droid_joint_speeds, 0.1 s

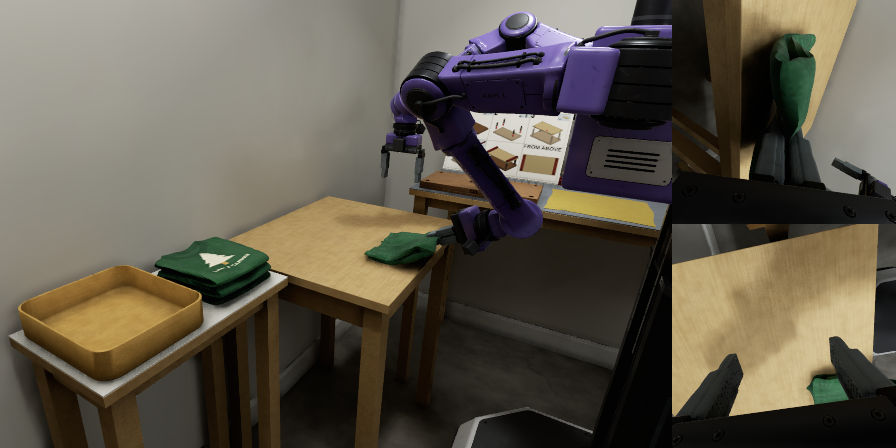R joints 121 28 32 89 -38 -63 -38, 550 -230 871, 0 0 -100, -100 0 0, 94. L joints 92 -9 35 121 -129 -115 102, 368 -9 785, 86 -20 -47, 48 -1 88, 8. Torso joints 735. Base. Camera 127 920 1149, 46 -82 -34, -87 -50 4

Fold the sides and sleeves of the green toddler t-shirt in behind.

[0.00, 0.00, 0.00, 0.00, 0.00, 0.00, 0.00, 0.00, 0.39, 0.21, 0.19, 0.22, -0.03, 0.69, -0.37, 0.87, 0.000, 0.000, 0.000, 0.00]
